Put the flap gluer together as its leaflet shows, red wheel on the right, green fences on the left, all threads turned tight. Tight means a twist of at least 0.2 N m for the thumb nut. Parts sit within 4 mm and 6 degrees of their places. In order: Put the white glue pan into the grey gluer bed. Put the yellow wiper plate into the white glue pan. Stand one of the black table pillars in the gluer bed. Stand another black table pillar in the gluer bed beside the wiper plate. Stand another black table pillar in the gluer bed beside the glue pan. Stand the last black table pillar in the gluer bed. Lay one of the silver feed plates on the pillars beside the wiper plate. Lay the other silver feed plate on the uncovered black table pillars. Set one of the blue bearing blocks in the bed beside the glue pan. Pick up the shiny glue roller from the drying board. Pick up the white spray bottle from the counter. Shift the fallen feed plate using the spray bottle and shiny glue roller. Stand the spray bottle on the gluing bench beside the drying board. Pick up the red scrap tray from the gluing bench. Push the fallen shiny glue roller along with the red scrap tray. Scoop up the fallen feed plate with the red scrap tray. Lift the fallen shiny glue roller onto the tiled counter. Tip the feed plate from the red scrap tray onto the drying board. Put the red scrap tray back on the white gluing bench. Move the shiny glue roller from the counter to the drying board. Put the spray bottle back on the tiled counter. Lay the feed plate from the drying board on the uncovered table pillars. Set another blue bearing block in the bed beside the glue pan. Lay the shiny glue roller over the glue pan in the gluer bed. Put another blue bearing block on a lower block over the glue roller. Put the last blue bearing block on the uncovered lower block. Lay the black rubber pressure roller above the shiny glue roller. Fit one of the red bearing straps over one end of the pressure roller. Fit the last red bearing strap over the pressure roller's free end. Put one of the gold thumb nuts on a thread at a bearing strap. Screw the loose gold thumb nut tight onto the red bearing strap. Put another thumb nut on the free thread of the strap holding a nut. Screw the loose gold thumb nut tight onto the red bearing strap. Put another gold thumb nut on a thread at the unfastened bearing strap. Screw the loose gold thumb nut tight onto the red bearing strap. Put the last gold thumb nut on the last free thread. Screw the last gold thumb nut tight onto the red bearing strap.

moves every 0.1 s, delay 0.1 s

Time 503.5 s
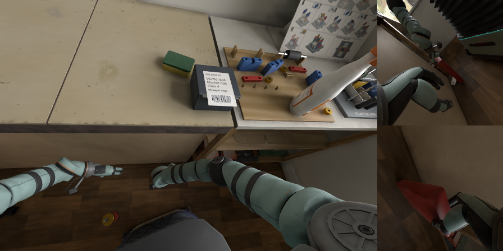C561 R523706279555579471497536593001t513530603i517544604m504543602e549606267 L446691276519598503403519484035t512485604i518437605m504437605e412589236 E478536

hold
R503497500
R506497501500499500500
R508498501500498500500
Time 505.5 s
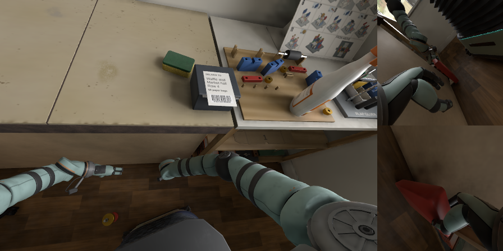C561 R530706287554579472498535594001t513530603i517544604m504543602e554605271 L446691276519598503403519484035t512485604i518437605m504437605e412589236 E478536

R500498502501503500500
R499499504501505500500
R498499505501506500500t503531483m500488492
R498498506502507500500
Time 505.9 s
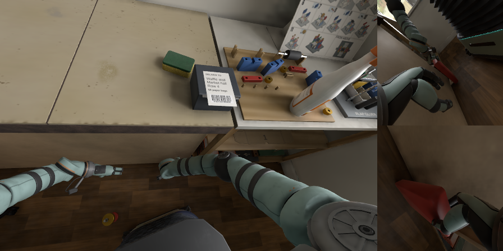C561 R529706288553579470502534594001t513530603i517544604m504543602e553605270 L446691276519598503403519484035t512485604i518437605m504437605e412589236 E478536

R498498506502506500500
R498498505502504500500
R498498504503501500500
R498498504504498500500
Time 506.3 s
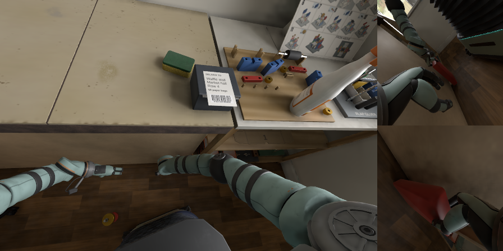C561 R528707291551579467510532594001t512530603i517543604m504543602e549605269 L446691276519598503403519484035t512485604i518437605m504437605e412589236 E478536

hold
hold
hold
R500498497503500500500
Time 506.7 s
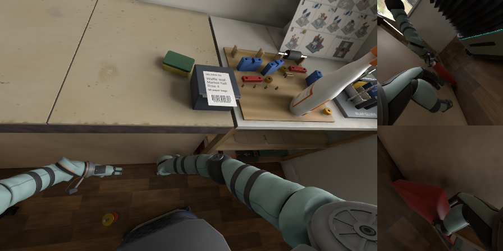C561 R528707292552580470509530595001t512530603i517543604m504542602e547605269 L446691276519598503403519484035t512485604i518437605m504437605e412589236 E478536

R500497494504500500500
R501497491505499501500
R501497491506499501500
R501497491507500501500
